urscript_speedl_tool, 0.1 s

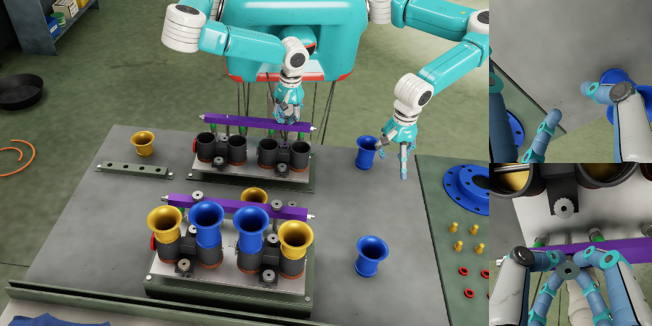R 127 775 1004, -1 100 0, -51 0 86, 18, tips 0 -17 120, 13 0 121, 0 15 121, -19 0 122. L 415 805 880, 0 100 1, -100 0 -3, 34, tips 0 24 123, 96 0 109, 0 -23 123, -96 0 109. Base. Camera 916, 0 69 72, 100 0 0

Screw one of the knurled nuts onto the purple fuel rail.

speedl(in_tool([0.025, 0.025, 0.020, -0.08, 0.03, -0.81]), a=5) # right
rq_move(248) # right
set_thumb([0.000, 0.000, 0.000]) # right
set_index([0.000, 0.000, 0.000]) # right
set_middle([0.000, 0.000, 0.000]) # right
set_ring([0.000, 0.000, 0.000]) # right
speedl(in_tool([0.000, 0.000, 0.000, 0.00, 0.00, 0.00]), a=5) # left
rq_move(186) # left
set_thumb([0.000, 0.000, 0.000]) # left
set_index([0.000, 0.000, 0.000]) # left
set_middle([0.000, 0.000, 0.000]) # left
set_ring([0.000, 0.000, 0.000]) # left
set_base([0.000, 0.000, 0.00])
